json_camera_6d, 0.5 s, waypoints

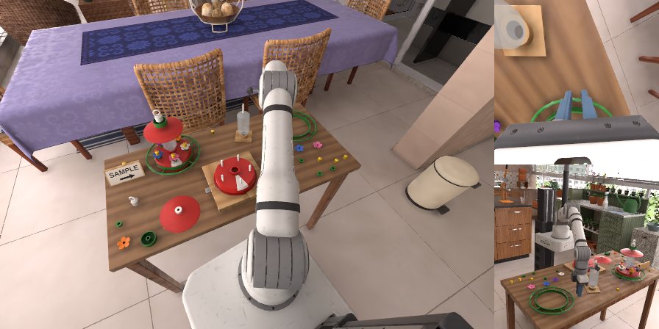R 97 -238 1061, -1 61 79, -2 -79 61, 16. Base. Head -31 52. Camera 740, 0 -62 -79
{"arm": {"position": [0.097, -0.238, 1.061], "rotation": [-1.000, 0.013, -0.019, -0.022, -0.791, 0.611], "gripper": 0.016}, "base": [0.000, 0.000, 0.000], "head": [-0.540, 0.906]}

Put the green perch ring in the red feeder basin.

{"arm": {"position": [0.149, -0.228, 1.052], "rotation": [-1.000, 0.013, -0.018, -0.021, -0.793, 0.609], "gripper": 0.016}, "base": [0.000, 0.000, 0.000], "head": [-0.538, 0.907]}
